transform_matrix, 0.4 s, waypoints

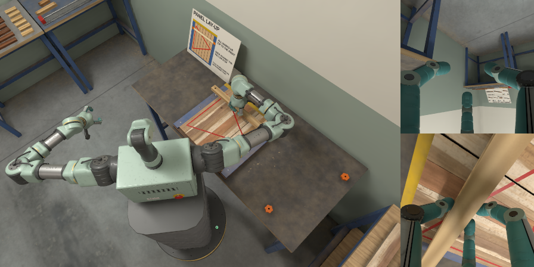R 430 -403 944, 2 -4 -100, -58 81 -4, 30, tips 0 -30 147, 15 13 144, -14 13 144. L 482 423 988, 68 0 -73, -36 87 -34, 57, tips 0 37 146, 32 -18 146, -31 -18 146. Base. Camera -348 -202 2163, 48 2 -88, -10 -99 -8
right matrix: -0.815 -0.580 0.019 0.430 -0.580 0.814 -0.040 -0.403 0.008 -0.043 -0.999 0.944; gripper: 0.030; thumb: 0.000 -0.030 0.147; index: 0.015 0.013 0.144; middle: -0.014 0.013 0.144
left matrix: -0.638 -0.361 0.680 0.482 -0.496 0.868 -0.005 0.423 -0.589 -0.340 -0.733 0.988; gripper: 0.057; thumb: 0.000 0.037 0.146; index: 0.032 -0.018 0.146; middle: -0.031 -0.018 0.146
base: 0.000 0.000 0.000

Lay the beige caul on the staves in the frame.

right matrix: -0.813 -0.582 0.021 0.430 -0.582 0.812 -0.042 -0.403 0.007 -0.046 -0.999 0.934; gripper: 0.015; thumb: 0.000 -0.017 0.143; index: 0.010 0.005 0.141; middle: -0.010 0.006 0.141
left matrix: -0.638 -0.361 0.680 0.482 -0.496 0.868 -0.004 0.423 -0.589 -0.340 -0.733 0.988; gripper: 0.058; index: 0.032 -0.018 0.147; middle: -0.032 -0.018 0.146
